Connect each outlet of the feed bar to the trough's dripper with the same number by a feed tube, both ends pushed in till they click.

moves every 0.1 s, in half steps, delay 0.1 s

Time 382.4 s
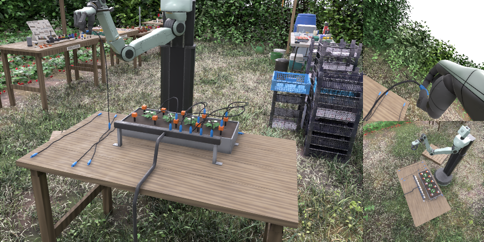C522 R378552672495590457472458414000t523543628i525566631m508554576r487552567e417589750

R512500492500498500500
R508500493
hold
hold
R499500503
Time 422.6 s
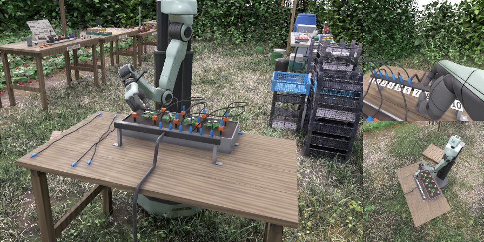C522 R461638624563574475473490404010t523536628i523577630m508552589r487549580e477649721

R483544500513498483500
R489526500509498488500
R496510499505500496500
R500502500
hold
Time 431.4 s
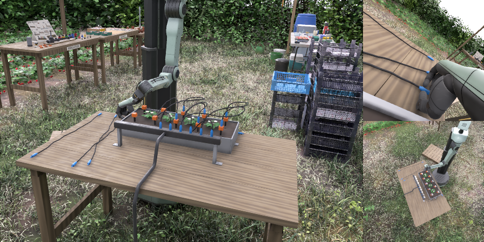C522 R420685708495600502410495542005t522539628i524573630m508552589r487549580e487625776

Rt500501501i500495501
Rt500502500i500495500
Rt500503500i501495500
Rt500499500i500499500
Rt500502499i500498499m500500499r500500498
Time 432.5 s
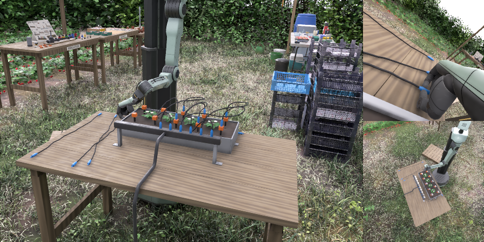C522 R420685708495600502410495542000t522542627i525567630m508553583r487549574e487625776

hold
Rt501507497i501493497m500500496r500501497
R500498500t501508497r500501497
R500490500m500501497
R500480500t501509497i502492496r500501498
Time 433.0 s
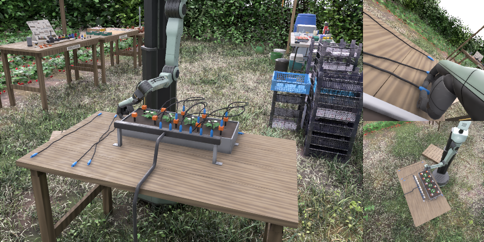C522 R420685708495600502410495542000t522542628i525566630m508553577r487550570e487625776

R501474504
R506470517493498498500
R510468535489494498500r499501499
R517482562492492496500
R523500579497494497500
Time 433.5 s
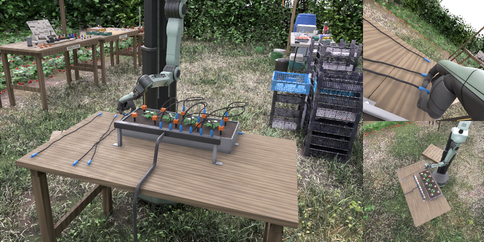C522 R421679710496600499409497541000t522542628i526566630m508554576r487551568e490626782

R525516576502496499500
R522522562507498502500
R517524547508500504500
R511524532508502504500
R506514517
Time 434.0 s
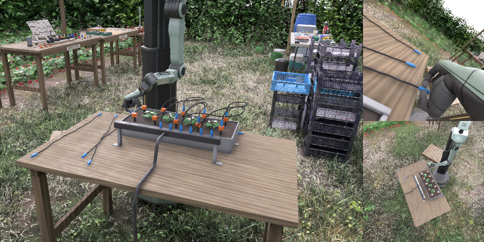C522 R427681730496600499407497537000t522542628i526567630m508554576r486552567e498626800

R502504506503500501500
hold
hold
R499508498
R500516500
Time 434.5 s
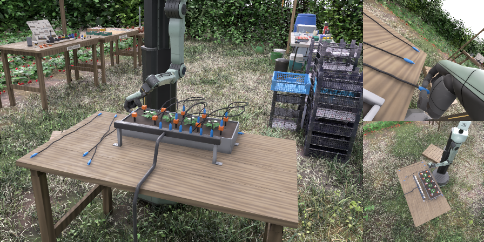C522 R428683732495600502407495538000t522542628i526567630m508554576r486552567e498625801

R501516502
R501512502t502507497i500493496
R500508500
R500510500
R500510500
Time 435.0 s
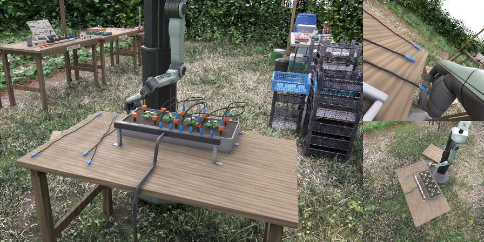C522 R428686732495600502407495538000t523542628i525567630m508554576r486552567e498625801

R500510500
R500512500
R499512498
hold
hold
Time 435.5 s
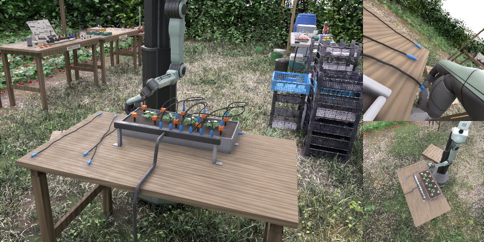C522 R428689732495600502407495538000t523542628i525567631m508554576r486552567e498625801

hold
hold
hold
hold
hold
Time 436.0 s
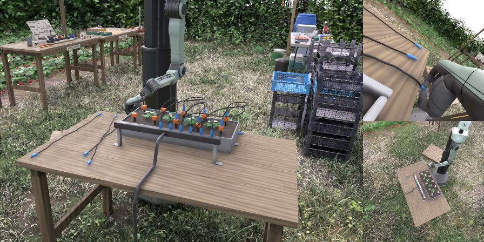C522 R428689732495600502407495538000t523542628i525567631m508554576r486552567e498625801

hold
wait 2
R498504501t502509496i502490495r500500501
R498506501t502517492i503484490m500500502r501500502
R500508500t503523487i505478485m500500501
R500510500r501500500
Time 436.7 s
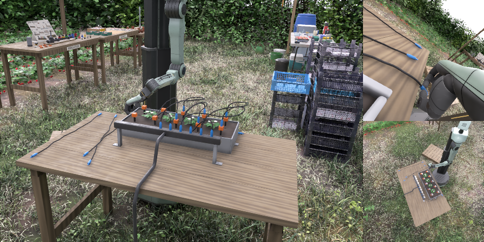C522 R428689732495600501407495537000t523542628i525567631m508554576r486551568e498625801

R500512500m500500499r500500499
R501512502
Rt505522489
hold
R503498509
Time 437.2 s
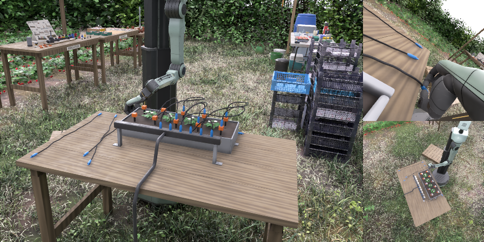C522 R428690732495600501407495538000t521543627i525567630m508554576r487551568e498625800

R505484515
R505468515
R503452508
R499448496499494498500
R494452483498486494500
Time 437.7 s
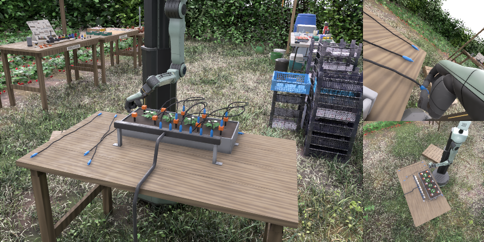C522 R429683734495600501407495537000t521544627i525567631m508554576r487551568e499625803

R491454469494476496500
R488452460490470495500
R486450450487466494500
R483448440483462493500
R481448433480460492500
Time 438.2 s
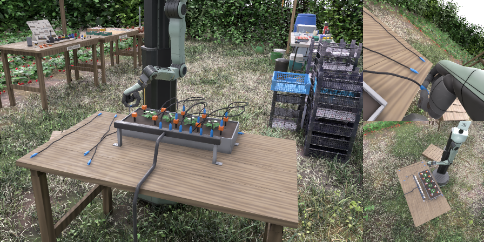C522 R426669725501600494401502515000t521544627i525567631m508554576r487551568e500625801

R480448431480462490500t506521489i505477484
R479448429480462490500
R479452429478464491500
R481452428477466489500
R482452426476466487500
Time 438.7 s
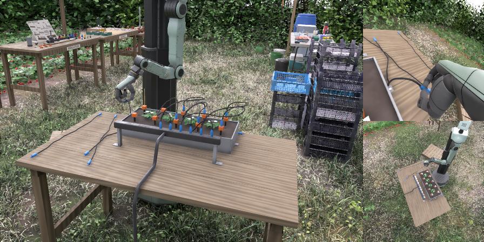C522 R421655704515596478403509476000t522543627i525567631m508554576r487551568e494626790

R484452423476466487500
R485452422478466486500
R490454423478466485500
R495456421479466484500
R501458419479466484500
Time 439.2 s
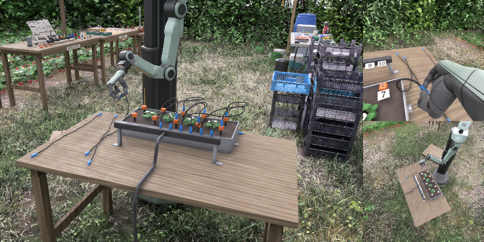C522 R418641682536587467418513443000t522543627i525567631m508554576r487551568e478624775

R507460417479466484500
R518464419481466481500
R529470420483466481500
R544480425485466482500
R559490433485464482500
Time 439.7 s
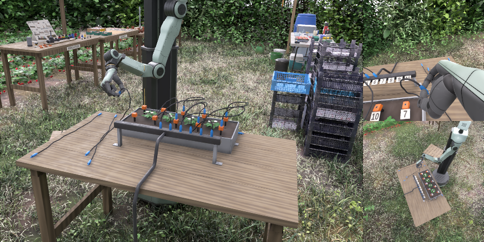C522 R423630660560574469444511418000t522543627i525567631m508554576r487551568e461617760

R571502443487464481500
R578514458489462481500
R581524471490462482500
R581532482491462482500
R575536491496462482500
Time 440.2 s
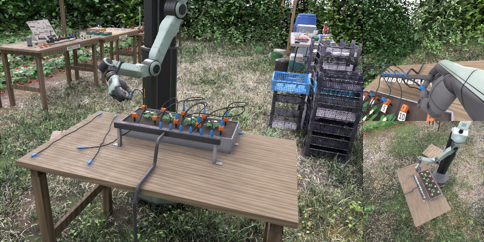C522 R442630647580559487479506402000t522543627i525567631m508554576r487551568e457611748

R568540493497464484500
R556542495498468488500
R541538496499472490500
R528536496500480494500
R516534498499488498500
